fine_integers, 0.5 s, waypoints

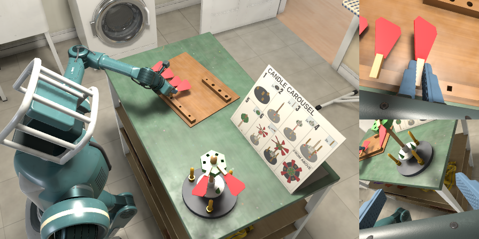R 318 -363 215, 57 65 -50, 58 -75 -31, 110. L 493 406 74, 60 23 -77, 37 -93 0, 11. Base. Camera 224 -644 1180, 17 61 -77, 96 -27 0
31776,-36297,21508,-22474,-5468,-10995,11000,49271,40557,7352,-27931,-5306,-10096,1057,0,0,0

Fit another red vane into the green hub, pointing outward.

31758,-36280,21520,-22474,-5468,-10999,11000,49499,39553,11120,-27981,-5200,-10102,0,0,-1,0
